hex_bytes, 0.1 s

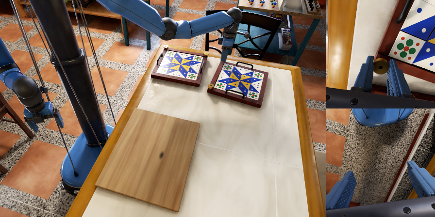R -483 771 590, 0 100 0, 98 0 21, 94. L 328 715 1018, 0 100 0, -23 0 -97, 27. Base. Camera 1793, 0 74 67, 100 -1 0

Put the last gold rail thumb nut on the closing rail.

8008008008008008000007FF801828800800800D10800800800
